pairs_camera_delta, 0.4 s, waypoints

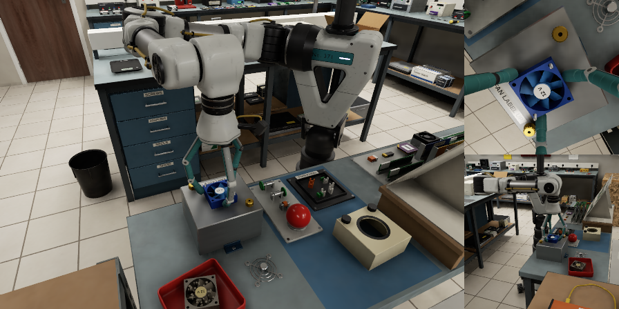R -28 83 640, -1 82 57, -60 45 -66, 65, tips 0 -41 199, 31 18 199, -35 20 199. Camera 531, 0 -83 -56

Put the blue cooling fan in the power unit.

position x=+0 y=-7 z=-6 rotation rx=+0.0 ry=+0.0 rz=+0.0 grip=+16 thumb thumb_x=+0 thumb_y=-8 thumb_z=+0 index index_x=+10 index_y=+6 index_z=+0 middle middle_x=-6 middle_y=+4 middle_z=+0
